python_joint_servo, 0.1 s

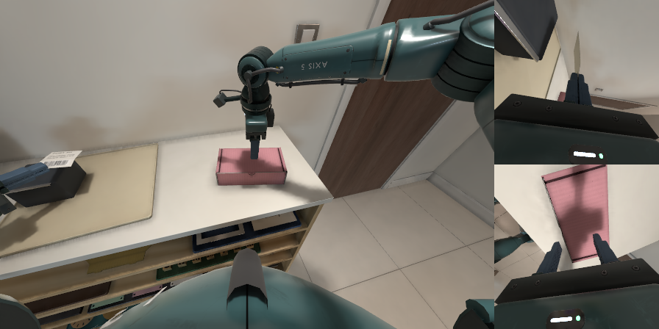R joints 115 12 -112 82 -69 75 -27, 506 -19 137, 11 0 -99, 99 2 11, 60. L joints 139 130 -127 106 -54 43 20, 407 503 142, 92 -36 -16, 10 -18 98, 0. Torso joints 350. Base. Head 0 43. Camera 112 0 433, 73 0 -68, 0 -100 0
right.servo_j([2.003, 0.205, -1.960, 1.436, -1.205, 1.309, -0.473])
right.gripper.move(0.060)
left.servo_j([2.424, 2.261, -2.224, 1.846, -0.934, 0.749, 0.341])
left.gripper.move(0.000)
torso.move(0.350)
base.move(0.000, 0.000, 0.000)
head.move(0.000, 0.751)

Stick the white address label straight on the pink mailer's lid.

right.servo_j([2.005, 0.206, -1.958, 1.436, -1.204, 1.310, -0.474])
left.servo_j([2.348, 2.223, -2.287, 2.038, -1.095, 0.539, 0.471])
torso.move(0.349)
head.move(0.002, 0.751)
